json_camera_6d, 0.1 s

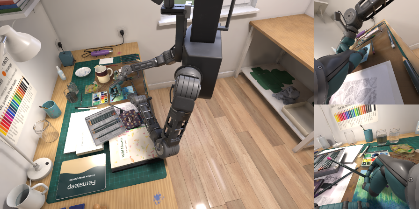R -308 -53 1293, 12 99 5, -99 12 -3, 0, tips 18 37 106, 19 53 108, 7 45 63, -10 43 56. L -174 -12 1299, -10 49 87, 56 75 -36, 21, tips 55 -104 75, 24 -134 108, 5 -146 109, -15 -135 107. Base. Camera 1678, -5 -67 -75
{"right": {"position": [-0.308, -0.053, 1.293], "rotation": [0.039, 0.048, -0.998, -0.992, 0.124, -0.033], "gripper": 0.000, "thumb": [0.018, 0.037, 0.106], "index": [0.019, 0.053, 0.108], "middle": [0.007, 0.045, 0.063], "ring": [-0.010, 0.043, 0.056]}, "left": {"position": [-0.174, -0.012, 1.299], "rotation": [0.824, -0.448, 0.346, 0.557, 0.750, -0.357], "gripper": 0.021, "thumb": [0.055, -0.104, 0.075], "index": [0.024, -0.134, 0.108], "middle": [0.005, -0.146, 0.109], "ring": [-0.015, -0.135, 0.107]}, "base": [0.000, 0.000, 0.000]}

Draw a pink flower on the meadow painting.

{"right": {"position": [-0.307, -0.048, 1.290], "rotation": [0.040, 0.046, -0.998, -0.992, 0.125, -0.034], "gripper": 0.000, "thumb": [0.020, 0.054, 0.095], "index": [0.022, 0.039, 0.099], "middle": [0.007, 0.045, 0.063], "ring": [-0.010, 0.043, 0.056]}, "left": {"position": [-0.169, -0.001, 1.305], "rotation": [0.823, -0.451, 0.347, 0.565, 0.718, -0.406], "gripper": 0.006, "thumb": [0.055, -0.104, 0.075], "index": [0.024, -0.124, 0.115], "middle": [0.004, -0.144, 0.111], "ring": [-0.015, -0.132, 0.110]}, "base": [0.000, 0.000, 0.000]}
